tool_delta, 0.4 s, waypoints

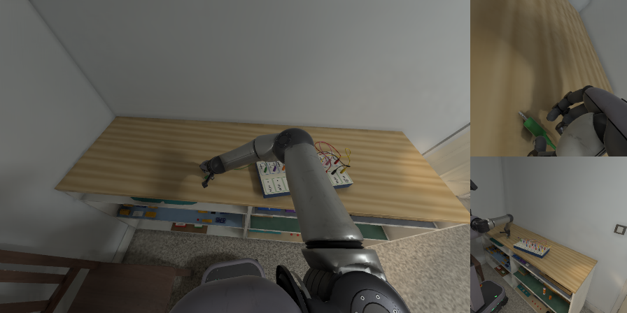R -133 659 397, 0 100 0, -71 0 71, 13, tips 14 21 90, 14 57 92, 6 36 62, -8 34 56. Base. Head -8 52. Camera 673, 0 79 61, 100 0 0

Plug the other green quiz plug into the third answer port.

R501500512500500501501t500500500i500500500m500500500r500500499 B500500500
